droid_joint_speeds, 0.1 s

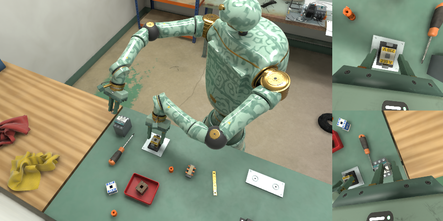R joints 100 20 -99 65 -111 66 -1, 678 -95 159, 41 23 -88, 51 -86 1, 22. L joints 77 15 -85 89 90 -122 -28, 535 86 55, 31 27 -91, 64 -77 -1, 60. Torso joints 332. Base. Camera 699 627 1006, -24 -57 -79, -91 42 -2

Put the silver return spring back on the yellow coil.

[0.00, -0.03, -0.05, 0.32, -0.18, -0.03, 0.37, 0.84, 0.42, 0.15, 0.04, 0.31, 0.67, -0.39, 0.31, 0.46, 0.000, 0.000, 0.000, 0.00]
